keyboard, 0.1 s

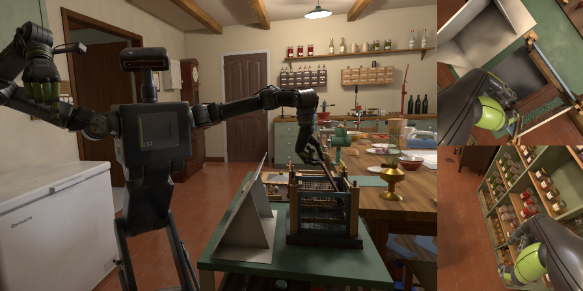R -404 27 726, 0 100 0, 52 0 -86, 22, tips 15 21 124, 15 72 125, 6 43 74, -10 40 66, -21 39 60. L 345 243 1014, 65 75 -11, 73 -66 -19, 2, tips 15 -37 124, 24 -53 126, 6 -54 125, -10 -43 56, -22 -42 51. Base. Camera 514, -1 17 99, 100 4 0

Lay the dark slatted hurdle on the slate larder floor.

R> x1 L> f2 x2
